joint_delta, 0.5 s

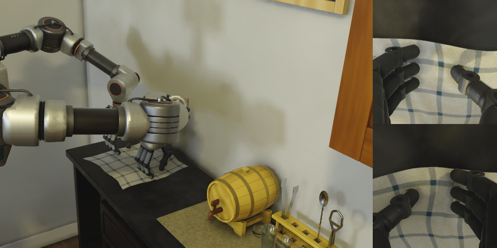R joints 84 21 -101 75 -92 76 51, 585 -86 931, 0 0 -100, -100 -7 0, 38, tips 0 -29 145, 23 27 147, 0 27 147, -23 27 147. L joints 96 24 -119 82 -80 64 59, 567 120 931, 0 0 -100, 100 7 0, 37, tips 0 29 145, 23 -26 147, 0 -26 147, -23 -26 147. Torso joints 766. Base. Camera -109 -1244 1685, 53 75 -40, 83 -56 4

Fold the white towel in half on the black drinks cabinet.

R490496497491495491496499t500500500i500500500m500500500r500500500 L488496498491494492497501t500500500i500500500m500500500r500500500 B500500500
